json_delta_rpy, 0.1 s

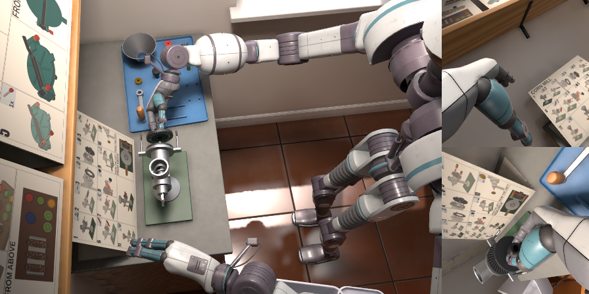R 714 -153 1028, -4 100 0, 50 2 -87, 10, tips 24 37 153, 24 78 155, 9 56 79. L 696 301 1216, 60 -22 -77, -72 26 -64, 119, tips 21 14 152, 30 -130 154, 6 -130 154. Base. Camera 571 515 2225, -4 -44 -90, -100 8 0

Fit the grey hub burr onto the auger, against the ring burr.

{"right": {"grip": 0.00}}
